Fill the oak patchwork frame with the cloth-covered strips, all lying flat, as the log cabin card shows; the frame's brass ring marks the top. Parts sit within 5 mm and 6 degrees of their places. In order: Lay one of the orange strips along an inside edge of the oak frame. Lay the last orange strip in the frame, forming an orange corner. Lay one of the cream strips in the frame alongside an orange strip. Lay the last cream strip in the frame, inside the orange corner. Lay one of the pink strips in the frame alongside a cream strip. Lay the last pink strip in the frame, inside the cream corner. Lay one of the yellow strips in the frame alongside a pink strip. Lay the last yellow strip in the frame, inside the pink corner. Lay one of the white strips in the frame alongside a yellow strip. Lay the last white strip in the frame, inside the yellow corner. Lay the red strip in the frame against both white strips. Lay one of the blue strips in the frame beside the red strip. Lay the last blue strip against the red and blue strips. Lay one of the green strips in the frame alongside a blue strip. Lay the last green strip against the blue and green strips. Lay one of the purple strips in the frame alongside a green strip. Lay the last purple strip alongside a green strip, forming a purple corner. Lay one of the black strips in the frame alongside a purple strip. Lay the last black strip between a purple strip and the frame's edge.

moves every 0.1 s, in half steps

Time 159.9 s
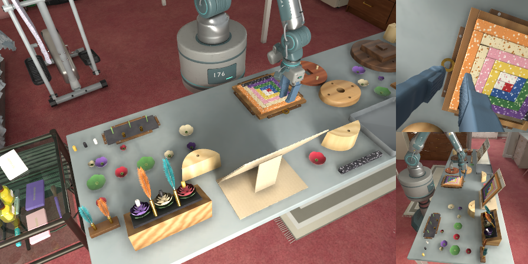C546 R581695486500600500457500591027e554553530

hold
hold
hold
hold
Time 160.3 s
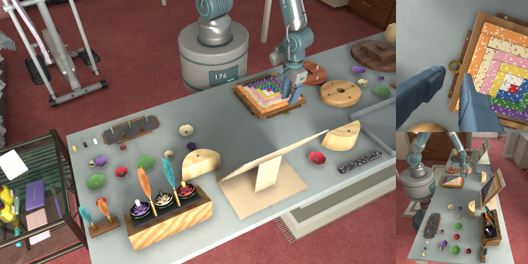C546 R582695484500600500457500590027e555553528

hold
hold
hold
R517498481498500500500
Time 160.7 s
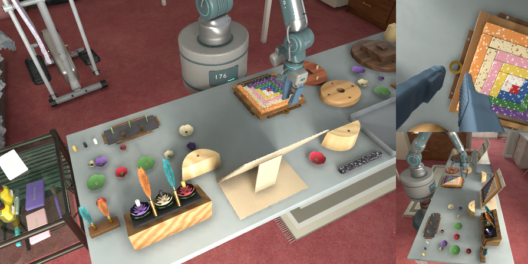C546 R582695483500600500457500590027e555553528

R532496453
R546494431498500498500
R554494419496500499500
R557490414493500497500
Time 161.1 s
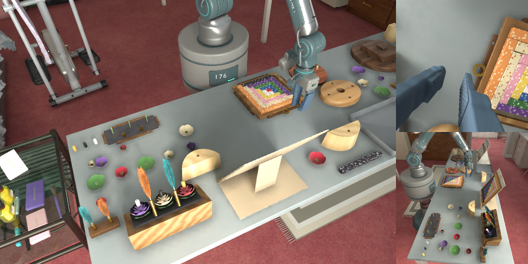C546 R590694470501600499458502591027e559558523

R559490414
R557490412495500497500
R557492412495500497500
R557492414493500497500
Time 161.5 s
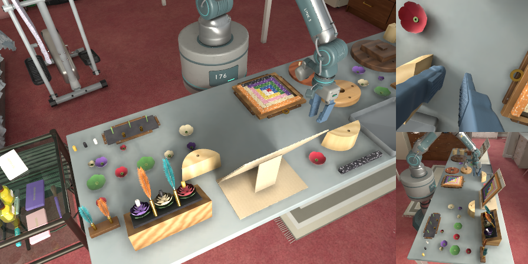C546 R602691452502600496458505590027e563567515

R557492414
R559492414494500499500
R559494412493500497500
R557502414493500497500
